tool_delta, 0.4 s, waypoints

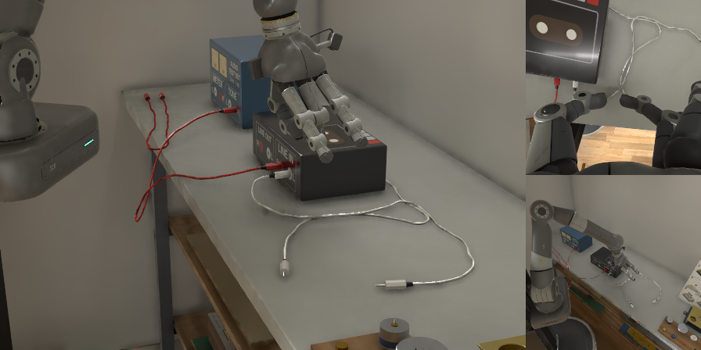R 64 443 1349, 21 98 0, 44 -9 -89, 19, tips 0 -22 158, 30 125 157, 0 20 160, -30 122 159. Base. Camera 571, 0 35 94, 100 1 0

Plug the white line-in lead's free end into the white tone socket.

R494550516510504452501t500500500i500500500m500500500r500503497 B500500500
